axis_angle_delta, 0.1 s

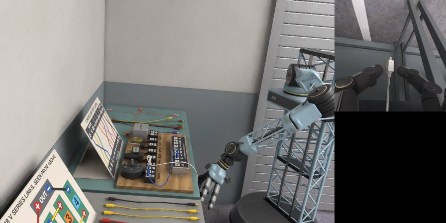R 759 166 718, 57 -16 -81, 27 96 1, 27, tips 0 -27 176, 30 124 158, 0 24 178, -30 125 157. Base. Camera 1528 1372 1612, -40 -86 -32, -92 39 8

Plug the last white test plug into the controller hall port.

position: 0.1 0.0 0.0; gripper: 1.9; thumb: 0.0 0.4 0.0; index: 0.0 0.1 -0.1; middle: 0.0 -0.5 0.0; ring: 0.0 0.0 -0.1
base: 0.0 0.0 0.0
